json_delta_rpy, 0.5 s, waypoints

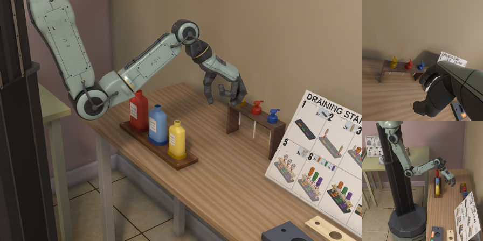R 436 382 214, -1 0 -100, 91 42 -1, 52, tips 19 21 148, 31 91 150, 8 92 150, -13 48 80. Base. Camera 962 -1042 983, -37 79 -49, 90 43 2

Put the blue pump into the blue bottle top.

{"arm": {"position": {"x": 130.0, "y": 82.8, "z": -1.9}, "rotation": {"roll": 0.1, "pitch": -0.5, "yaw": -34.2}, "thumb": {"thumb_x": -0.1, "thumb_y": -0.3, "thumb_z": 0.0}, "index": {"index_x": 0.0, "index_y": 0.7, "index_z": 0.1}, "middle": {"middle_x": 0.0, "middle_y": -0.1, "middle_z": 0.0}, "ring": {"ring_x": 0.0, "ring_y": 0.2, "ring_z": -0.8}}}
